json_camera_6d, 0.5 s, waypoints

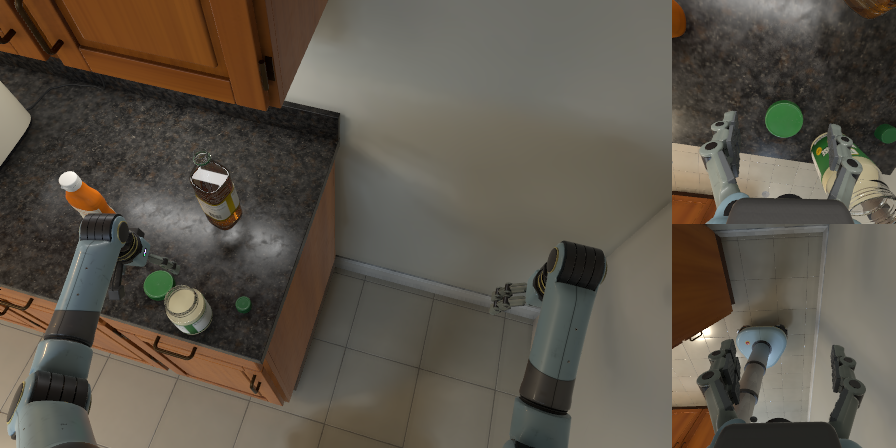R 369 172 972, 0 47 88, 96 24 -13, 104. L -420 100 1142, 4 37 93, 99 9 -7, 100. Camera 2039, 0 -47 -88
{"right": {"position": [0.369, 0.172, 0.972], "rotation": [0.277, -0.849, 0.450, 0.961, 0.243, -0.133], "gripper": 0.104}, "left": {"position": [-0.420, 0.100, 1.142], "rotation": [0.110, -0.924, 0.365, 0.993, 0.089, -0.074], "gripper": 0.100}}

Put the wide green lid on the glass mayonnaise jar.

{"right": {"position": [0.369, 0.172, 0.972], "rotation": [0.277, -0.849, 0.451, 0.961, 0.244, -0.132], "gripper": 0.104}, "left": {"position": [-0.421, 0.146, 1.197], "rotation": [-0.088, -0.889, 0.450, 0.996, -0.081, 0.035], "gripper": 0.100}}
